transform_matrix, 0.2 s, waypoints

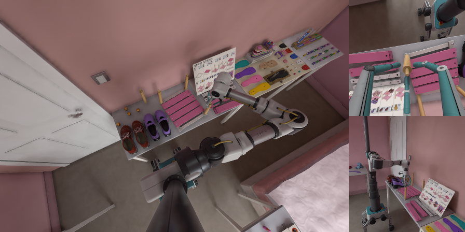R 331 -479 207, 0 0 -100, 63 78 0, 42, tips 0 -27 200, 23 14 199, -24 14 199. Base. Camera 35 -36 1144, 32 -15 -93, -44 -90 -1
matrix: -0.776 0.630 0.000 0.331 0.630 0.776 0.002 -0.479 0.001 0.002 -1.000 0.207; gripper: 0.042; thumb: 0.000 -0.027 0.200; index: 0.023 0.014 0.199; middle: -0.024 0.014 0.199
base: 0.000 0.000 0.000

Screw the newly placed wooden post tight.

matrix: -0.942 -0.336 0.000 0.331 -0.336 0.942 0.002 -0.479 0.000 0.002 -1.000 0.207; index: 0.023 0.013 0.199
base: 0.000 0.001 0.000
